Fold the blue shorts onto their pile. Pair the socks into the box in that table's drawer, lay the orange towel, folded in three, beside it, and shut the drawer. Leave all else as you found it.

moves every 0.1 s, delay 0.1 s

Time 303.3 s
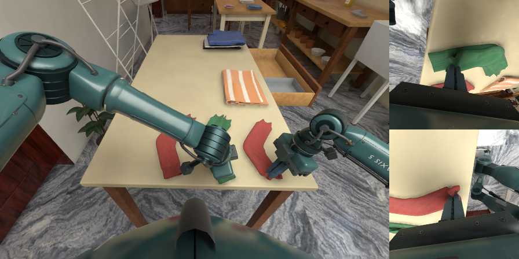C545 R559616323468595496514500401003e620574264 L525614328527590535483469593002e443529317 E500546

L500501500499500500500
hold
hold
L500500499500500500510
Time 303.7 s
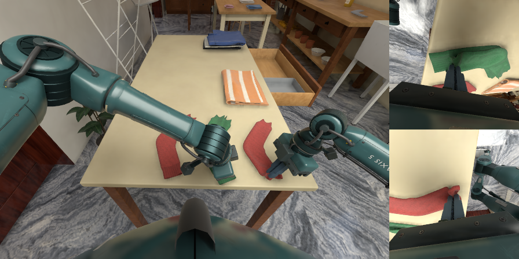C545 R559616323468595496514500401003e620574264 L525614328527590533483470594002e443530318 E500546

L500500498500500500517
L500500498
L500500498500500500511
L501501498
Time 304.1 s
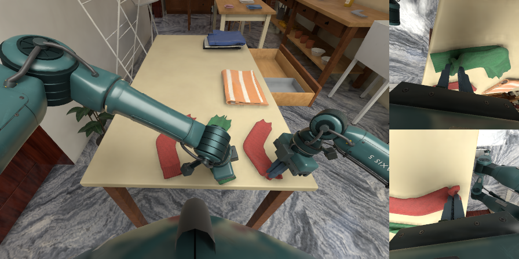C545 R559616323468595496514500401003e620574264 L525614327527590533483470594024e443530318 E500546

L501501498
hold
L500500499
hold
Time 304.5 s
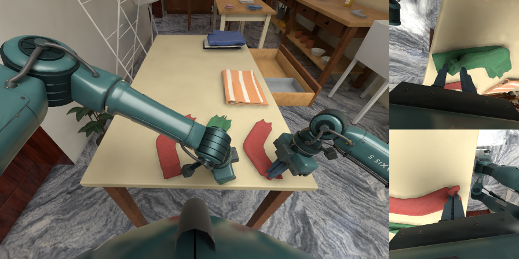C545 R559616323468595496514500401003e620574264 L525614326527590534483470594029e443530318 E500546

hold
L501497495
L503493489500500501500
L503487484
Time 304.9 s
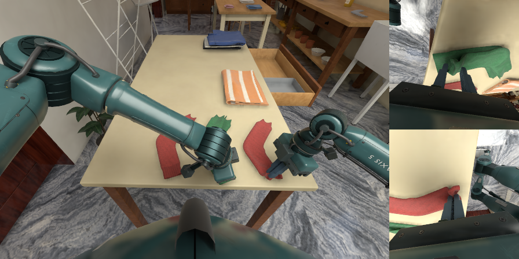C545 R559616323468595496514500401003e620574264 L525613325527590533483470594029e444529317 E500546

L502481483499500500500
L497472483
L491466485498501500500
L484468492497502500500e478475495
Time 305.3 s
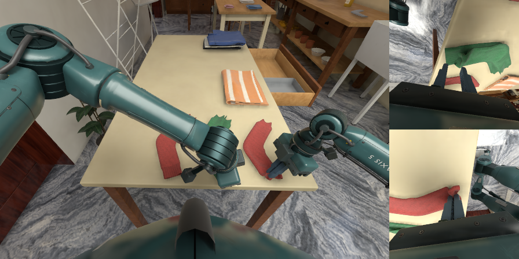C545 R559616323468595496514500401003e620574264 L525604318527591533483471594029e442522317 E500546

L478474499497502500503
L470478504497503500500
L463481506497503500503
L457484509497503499500
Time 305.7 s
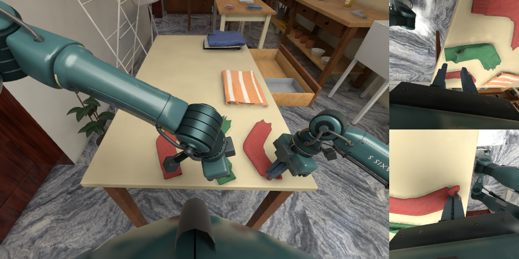C545 R559617323468595496514500401003e620574264 L514593318528592528487475596034e426515313 E500546

L454486509497503499500
L452489510497503500500e448496475
L454491509497503500503e453498473
L456494510498503500500
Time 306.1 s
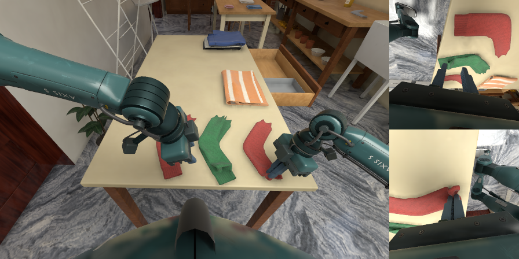C545 R559617323468595496514500401003e620574264 L494587322530593523491479597037e403514303 E500546

L458496510498503500500
L459497510498502501500
L459497511498502501505
L459498511498502500500
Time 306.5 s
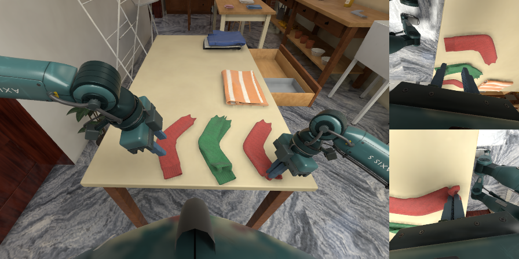C545 R559617323468595496514500401003e620574264 L477585326531593519494482598041e388518292 E500546

L459498512497502500500e477507474
L460498512498502501500
L460498513498502501504
L458499513498502500500
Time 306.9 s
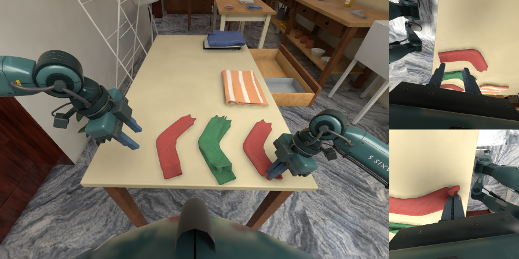C545 R559617323468595496514500401003e620574264 L459584331532594515497485599046e378521281 E500546

L459499514498502500500
L459499514498502500500
L460499514498502500503
L464500513498502500500
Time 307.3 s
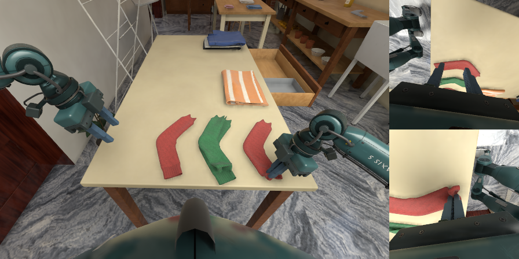C545 R559617323468595496514500401003e620574264 L444584336532594512500488599046e374524275 E500546

L470500511e498499495
L478500508499501501500
L484500506
L492501504
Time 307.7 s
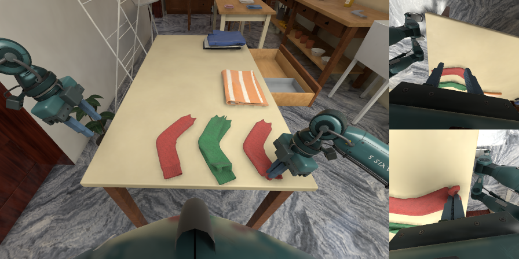C545 R559617323468595496514500401003e620574264 L430583342532594509502490599049e373525272 E500546

L497500502
hold
hold
R500496501501500500500
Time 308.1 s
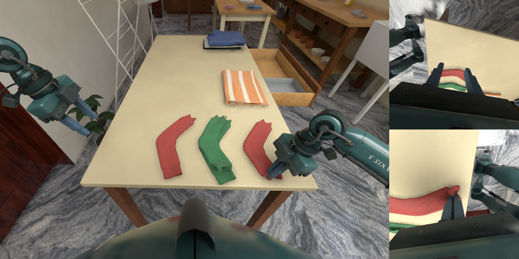C545 R559617323468595496514500401003e620574264 L428583342532594509502490599049e373525272 E500546

R500491503503500501500
R499483505505500501500
R498477506506500501500
R498470510508500501500
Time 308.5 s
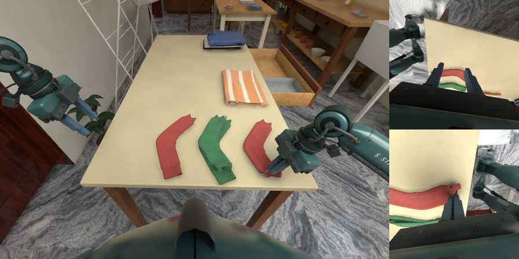C545 R559610324467594502514507401003e622572264 L428583342532594509502490599049e373525272 E500546

R497466513509500502500
R496465516510500502500
R496465519511500502500
R496466520511500502500
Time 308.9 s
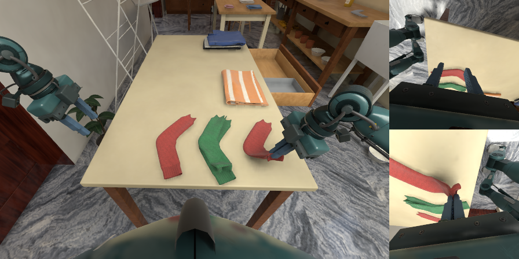C545 R557595331465592516514522403003e622568267 L428583342532594509502490599049e373525272 E500546

R496467521510500502500
R496468523510500501500
R496469524511500501500
R496471525510500502500
